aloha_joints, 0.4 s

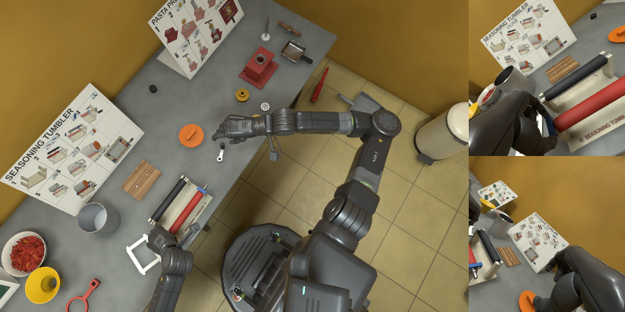R joints 13 76 -9 127 73 -35 7, 449 -259 242, 38 26 -89, 74 50 46, 31, tips 16 15 124, 15 79 125, 6 43 74, -10 40 66, -21 39 60. L joints 51 37 -63 123 27 -92 71, 434 99 106, 0 -6 -100, -100 -1 0, 18, tips 13 -25 124, 15 -71 125, 7 -45 62, -10 -43 56, -22 -42 51. Torso joints 281. Base. Camera 213 5 1225, 17 -23 -96, -82 -58 -1
[0.887, 0.637, -1.097, 2.155, 0.466, -1.605, 1.237, 0.19, 0.013, -0.025, 0.124, 0.015, -0.071, 0.125, 0.007, -0.045, 0.062, -0.010, -0.043, 0.056, -0.022, -0.042, 0.051, 0.221, 1.330, -0.152, 2.209, 1.282, -0.610, 0.119, 0.32, 0.016, 0.015, 0.124, 0.015, 0.079, 0.125, 0.006, 0.043, 0.074, -0.010, 0.040, 0.066, -0.021, 0.039, 0.060, 0.281, 0.000, 0.000, 0.000]

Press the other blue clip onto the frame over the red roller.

[0.888, 0.637, -1.095, 2.150, 0.473, -1.605, 1.234, 0.03, 0.021, -0.069, 0.103, 0.023, -0.025, 0.102, 0.007, -0.045, 0.063, -0.010, -0.043, 0.056, -0.022, -0.042, 0.051, 0.222, 1.329, -0.153, 2.209, 1.281, -0.611, 0.119, 0.32, 0.015, 0.015, 0.124, 0.015, 0.079, 0.125, 0.006, 0.043, 0.073, -0.010, 0.040, 0.066, -0.021, 0.039, 0.059, 0.281, 0.000, 0.000, 0.000]
